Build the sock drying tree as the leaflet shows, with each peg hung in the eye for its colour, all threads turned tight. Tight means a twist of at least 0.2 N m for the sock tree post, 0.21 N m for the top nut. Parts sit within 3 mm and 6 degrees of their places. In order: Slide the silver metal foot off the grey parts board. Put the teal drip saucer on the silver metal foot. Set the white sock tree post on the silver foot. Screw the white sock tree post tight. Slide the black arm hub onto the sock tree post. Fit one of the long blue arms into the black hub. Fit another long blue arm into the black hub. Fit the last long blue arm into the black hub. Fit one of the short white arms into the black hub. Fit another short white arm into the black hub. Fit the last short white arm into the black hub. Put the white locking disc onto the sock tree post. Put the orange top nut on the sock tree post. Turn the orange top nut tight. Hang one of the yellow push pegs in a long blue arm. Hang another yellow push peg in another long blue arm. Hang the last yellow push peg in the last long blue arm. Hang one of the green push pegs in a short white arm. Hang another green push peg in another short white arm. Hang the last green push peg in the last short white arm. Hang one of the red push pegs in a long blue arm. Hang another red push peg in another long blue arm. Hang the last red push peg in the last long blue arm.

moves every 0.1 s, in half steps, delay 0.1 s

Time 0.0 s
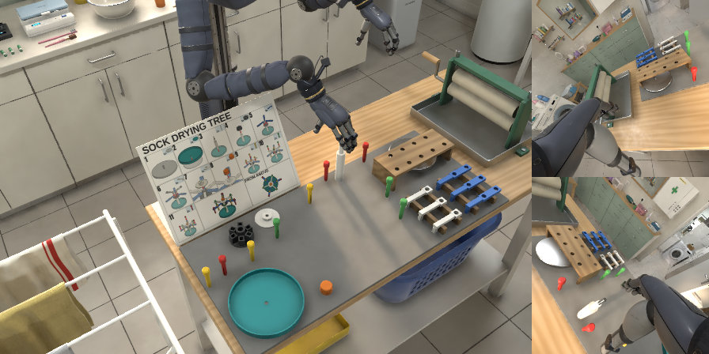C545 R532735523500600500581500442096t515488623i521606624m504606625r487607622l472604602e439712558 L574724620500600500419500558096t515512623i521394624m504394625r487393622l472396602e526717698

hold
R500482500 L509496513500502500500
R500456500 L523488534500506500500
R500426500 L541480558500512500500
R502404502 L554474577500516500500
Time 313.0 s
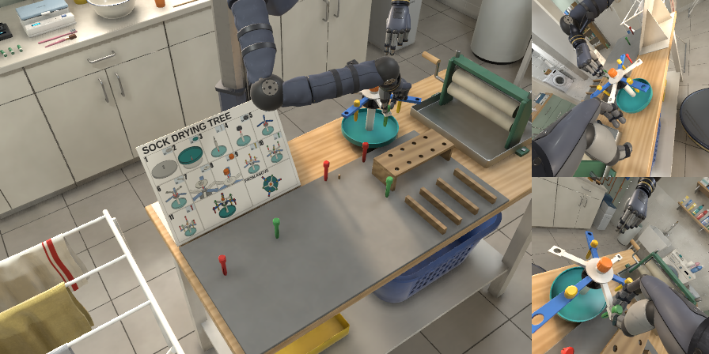C545 R576739559500600502554498584011t515533624i524559625m506559625r490542556l478542550e488692519 L590734635500600500522500597035t515478624i523428625m506428625r490460566l479461560e567691730

hold
hold
R500498500t500505499i500498500m500497499
Rt499500500i500499500m500499500
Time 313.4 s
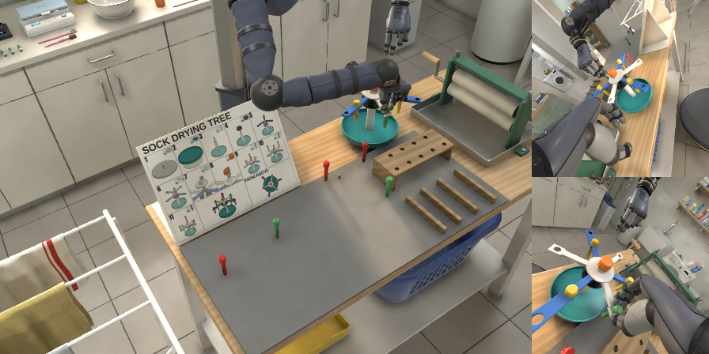C545 R575739559501600501554498584011t515533624i524559625m506559625r490542556l478542550e488692519 L590734635500600500522500597035t515478624i523428625m506428625r490460566l479461560e567691730

Rt500499500i500501500m500502500
Rt500498500i500503500m500503500
Rt500497500i500505500m500504500
R498496498t500492500i500509500m500509500r500499502l500499501
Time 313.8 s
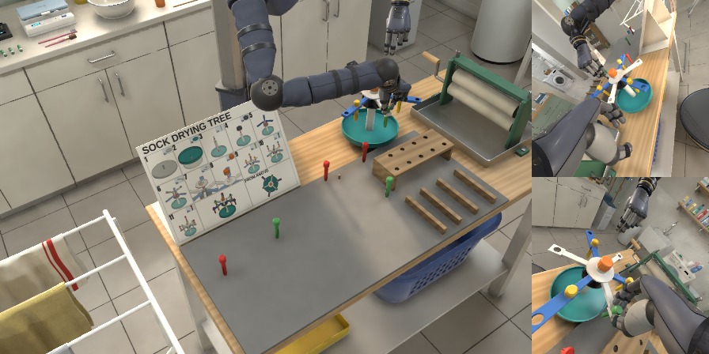C545 R575739559501600501554499584016t515531624i524561625m506562625r490542556l478542550e488692519 L590734635500600500522500597035t515478624i523428625m506428625r490460566l479461560e567691730

R494476496t500484500i500516500m500516500r501497503l501498505
R487456487t500485500i500515500m500516500r500498506l500498504
R463462463r500499504l501498506
R439480439r500500503l500500503
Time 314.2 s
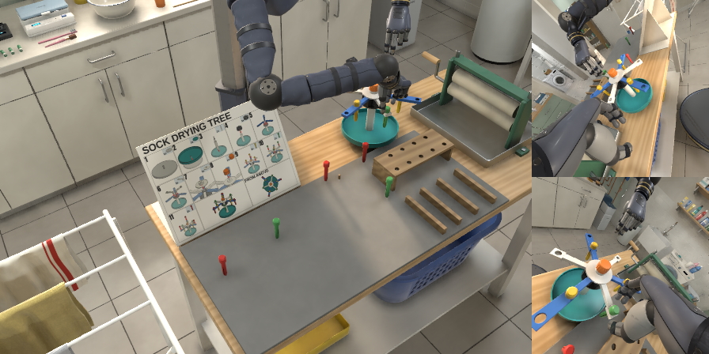C545 R574733557501600501554498584047t515516625i524578626m506578626r490540560l478540555e484689516 L590734635500600500522500597035t515478624i523428625m506428625r490460566l479461560e567691730

R420492421500498500500r500500502l500500503
R411496412500496502500r500500502l500500502
R409498410r500500502
R411500410500498500500r500500502e418430475
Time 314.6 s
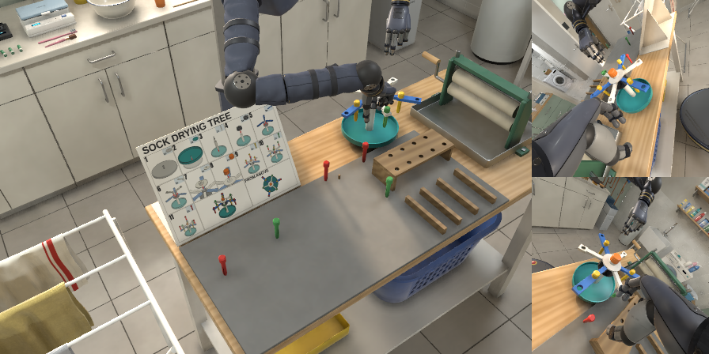C545 R556731540500600501553499585052t515513624i524580625m506581625r490540563l478540558e465678509 L590734635500600500522500597035t515478624i523428625m506428625r490460566l479461560e567691730

R413504410500496500500r500500502l501500501
R411508410
R411516410500496502500
R411522410r500500501
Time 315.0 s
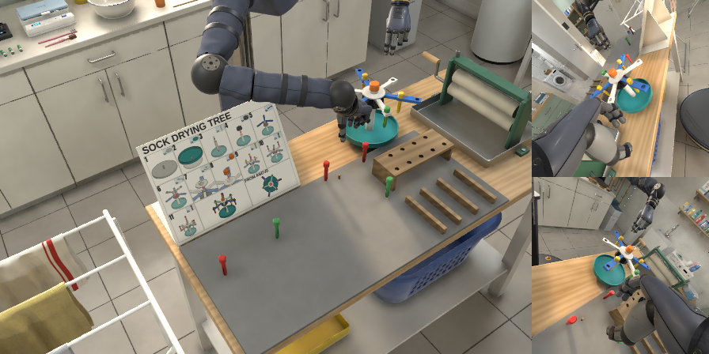C545 R537732521501600501551499586052t515513624i524580625m506581625r490540565l479539559e451663506 L590734635500600500522500597035t515478624i523428625m506428625r490460566l479461560e567691730

R413528410500496502500
R413532412498496502500
R415538414498494500500
R415540414500494500500
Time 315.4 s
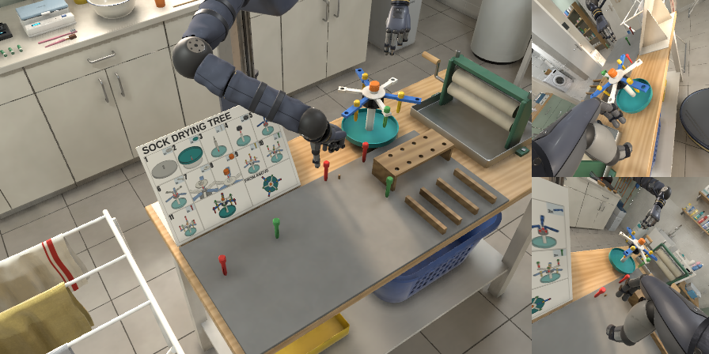C545 R518739502500600501549499587052t515513624i524580625m506581625r490540566l479539559e445655506 L590734635500600500522500597035t515478624i523428625m506428625r490460566l479461560e567691730

R415544414500494502500
R417546417498494502500
R419546419
R424544423498496502500
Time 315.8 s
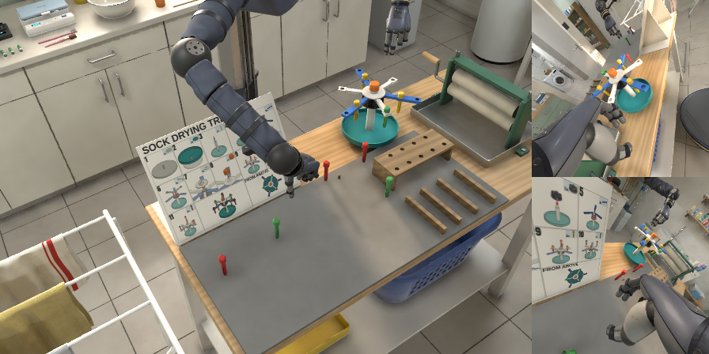C545 R500748483500600501545499589052t515513624i524580625m506581625r490540566l479539559e446661507 L590734635500600500522500597035t515478624i523428625m506428625r490460566l479461560e567691730

R443540443
R467534467500496502500
R485522485
hold
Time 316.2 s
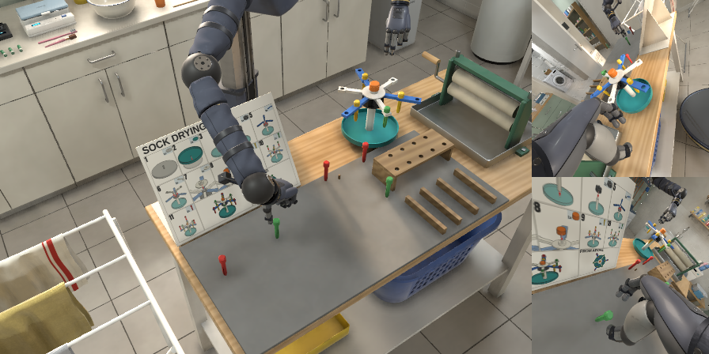C545 R489756473500600501544499590052t515513624i524580625m506581625r490540566l479539559e451671509 L590734635500600500522500597035t515478624i523428625m506428625r490460566l479461560e567691730

hold
hold
R504514500498500500500t500504500i500496500m500495500
R506528501t500512500i500488500m500488500
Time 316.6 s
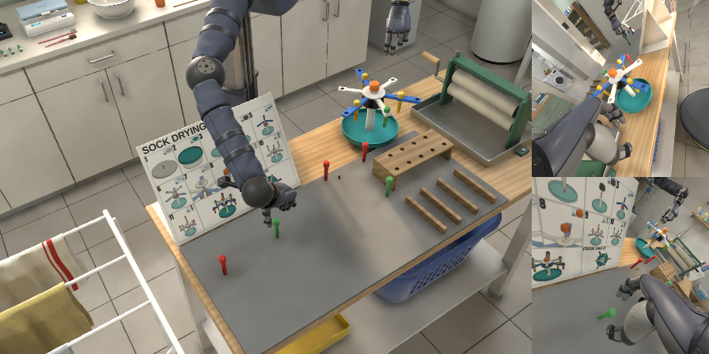C545 R489756472500600500543500590052t515513624i524580625m506580625r490540566l479539559e452671509 L590734635500600500522500597035t515478624i523428625m506428625r490460566l479461560e567691730

R506532501t500512500i500488500m500488500
R502526500t500511500i500487500m500487500
R500516502t500510500i499488500m500487500
Rt500510500i499494500m500494500
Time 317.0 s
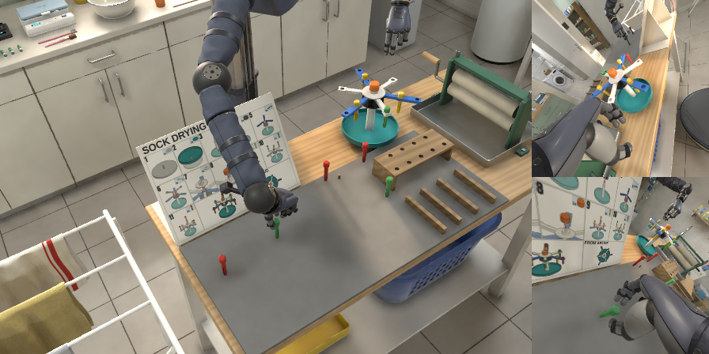C545 R489763472500600500543500590024t515526625i524565626m506566626r490540566l479539559e455676510 L590734635500600500522500597035t515478624i523428625m506428625r490460566l479461560e567691730

R500500500t500504500i500495500m500495500
Rt500500499
Rt500503498i500496498m500496498r500500499
R502498502500498500500t501509497i499495498m500495497r500500497l500500498
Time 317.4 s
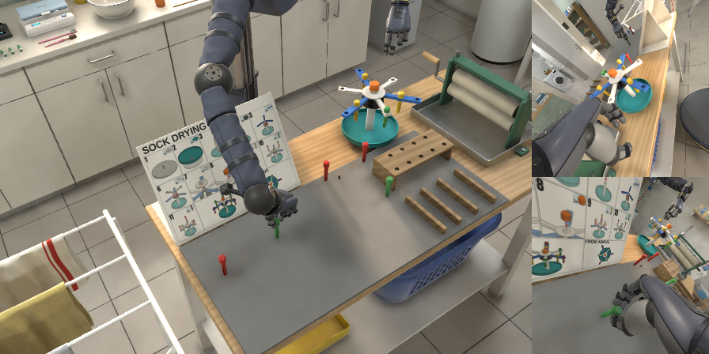C545 R489763472500600500543500590014t515530624i524559626m506560626r490540566l479539559e456676510 L590734635500600500522500597035t515478624i523428625m506428625r490460566l479461560e567691730

R507486515500494500500t501512497i499495498m500495497e482476494
R515474533500488500500r500500497l501500497
R529466563500478502500r500500497
R542464592500468500500r500500497l501501498
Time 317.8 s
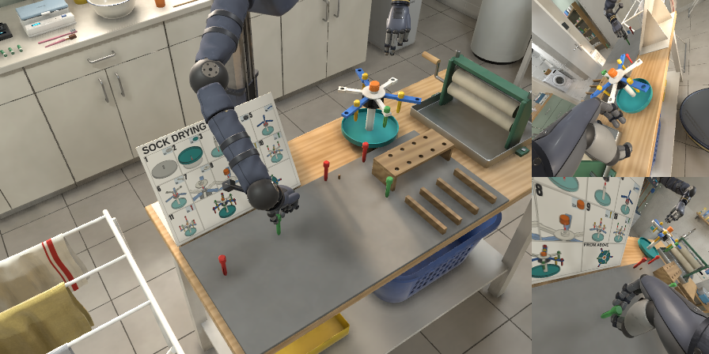C545 R492759477500600500537501593011t515532624i524559625m507559625r490540563l479540557e450669508 L590734635500600500522500597035t515478624i523428625m506428625r490460566l479461560e567691730

R549460607500464500500r500500497l500500498
R551460609500464500500r500500497l500500498
R553460609502462500500
R551460609502462500500t502510497r500501498l500501498
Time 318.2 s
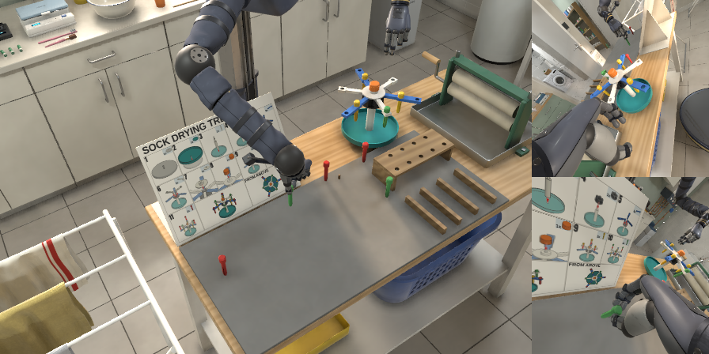C545 R502751500499600499511501599011t515532624i524559625m507559625r490540559l479540554e447661507 L590734635500600500522500597035t515478624i523428625m506428625r490460566l479461560e567691730

R551460607502462500500
R551460609502462500500
R553460609502464500500i499494498r500501498l500501498
R551462607502464500500
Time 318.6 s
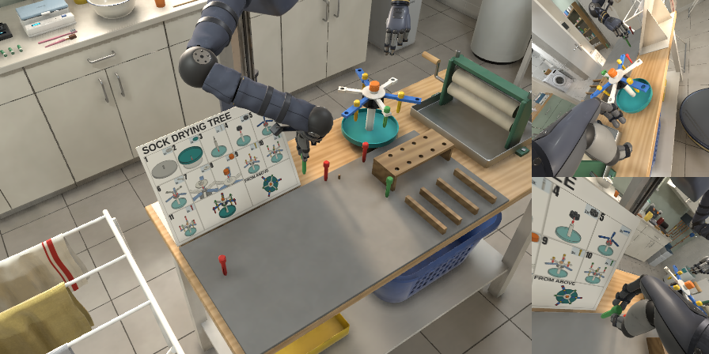C545 R514743523499600499482501598011t515532624i524559625m507559625r490540558l479541553e451667507 L590734635500600500522500597035t515478624i523428625m506428625r490460566l479461560e567691730

R551462607502462500500e559558509
R551460609502462500500r499502499e573560512
R553460609500462500500
R553462609500464500500
